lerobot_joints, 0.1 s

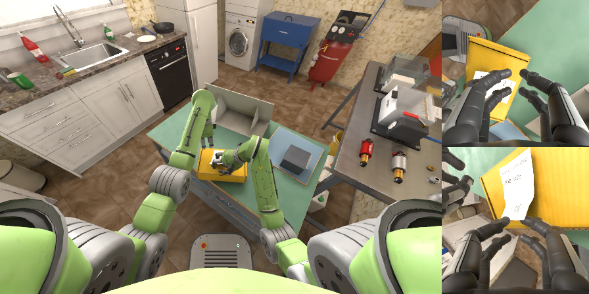R joints -14 -14 35 106 159 133 -91, 437 8 941, 18 51 -84, -30 -78 -54, 16, tips 18 -16 146, 18 16 147, -18 16 147, -18 -16 147. L joints -15 8 71 33 59 -148 -92, 550 73 966, -3 3 -100, 97 22 -2, 12, tips 19 14 147, 18 -14 147, -18 -14 147, -18 14 147. Torso joints 722. Base. Head 0 54. Camera 106 0 1558, 58 0 -81, 0 -100 0
{"right_j1.pos": -14.0, "right_j2.pos": -14.1, "right_j3.pos": 34.6, "right_j4.pos": 106.2, "right_j5.pos": 159.2, "right_j6.pos": 132.6, "right_j7.pos": -91.4, "right_grip.pos": 12, "right_thumb_x.pos": 18.2, "right_thumb_y.pos": -15.6, "right_thumb_z.pos": 146.1, "right_index_x.pos": 18.4, "right_index_y.pos": 15.9, "right_index_z.pos": 146.9, "right_middle_x.pos": -18.4, "right_middle_y.pos": 15.7, "right_middle_z.pos": 146.5, "right_ring_x.pos": -18.4, "right_ring_y.pos": -15.7, "right_ring_z.pos": 146.6, "left_j1.pos": -15.4, "left_j2.pos": 7.8, "left_j3.pos": 70.5, "left_j4.pos": 32.7, "left_j5.pos": 59.0, "left_j6.pos": -147.9, "left_j7.pos": -91.9, "left_grip.pos": 10, "left_thumb_x.pos": 18.8, "left_thumb_y.pos": 14.1, "left_thumb_z.pos": 146.6, "left_index_x.pos": 18.4, "left_index_y.pos": -14.1, "left_index_z.pos": 146.5, "left_middle_x.pos": -18.4, "left_middle_y.pos": -13.9, "left_middle_z.pos": 146.6, "left_ring_x.pos": -18.4, "left_ring_y.pos": 14.0, "left_ring_z.pos": 146.7, "t1.pos": 721.8, "forward.pos": 0.0, "left.pos": 0.0, "turn_left.pos": 0.0, "pan.pos": 0.1, "tilt.pos": 54.4}

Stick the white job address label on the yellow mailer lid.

{"right_j1.pos": -14.0, "right_j2.pos": -14.1, "right_j3.pos": 34.6, "right_j4.pos": 106.2, "right_j5.pos": 159.2, "right_j6.pos": 132.6, "right_j7.pos": -91.4, "right_grip.pos": 12, "right_thumb_x.pos": 18.2, "right_thumb_y.pos": -15.7, "right_thumb_z.pos": 146.1, "right_index_x.pos": 18.4, "right_index_y.pos": 15.9, "right_index_z.pos": 145.9, "right_middle_x.pos": -18.4, "right_middle_y.pos": 15.8, "right_middle_z.pos": 146.5, "right_ring_x.pos": -18.4, "right_ring_y.pos": -15.1, "right_ring_z.pos": 146.5, "left_j1.pos": -16.9, "left_j2.pos": 7.7, "left_j3.pos": 68.1, "left_j4.pos": 36.5, "left_j5.pos": 59.9, "left_j6.pos": -147.8, "left_j7.pos": -102.2, "left_grip.pos": 10, "left_thumb_x.pos": 18.8, "left_thumb_y.pos": 14.2, "left_thumb_z.pos": 146.6, "left_index_x.pos": 18.4, "left_index_y.pos": -14.3, "left_index_z.pos": 146.6, "left_middle_x.pos": -18.4, "left_middle_y.pos": -14.5, "left_middle_z.pos": 146.6, "left_ring_x.pos": -18.4, "left_ring_y.pos": 14.1, "left_ring_z.pos": 146.6, "t1.pos": 721.8, "forward.pos": 0.1, "left.pos": -0.1, "turn_left.pos": 0.0, "pan.pos": 0.1, "tilt.pos": 54.4}
